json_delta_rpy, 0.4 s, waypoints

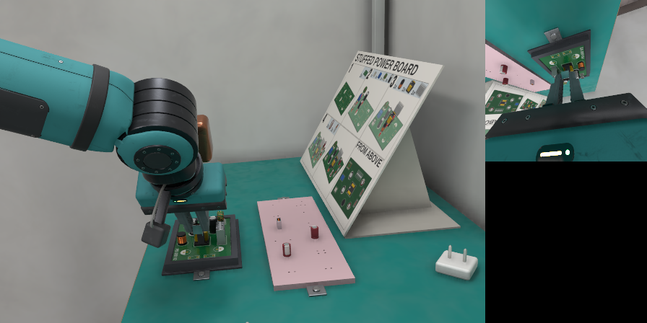R 603 107 69, 29 53 -79, -88 47 -1, 14. Camera 429 -478 344, 38 88 -29, 90 -42 -8

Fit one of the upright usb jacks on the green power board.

{"arm": {"position": {"x": -11.6, "y": -3.1, "z": -24.3}, "rotation": {"roll": -0.2, "pitch": 0.7, "yaw": 5.0}, "grip": 0.07}}
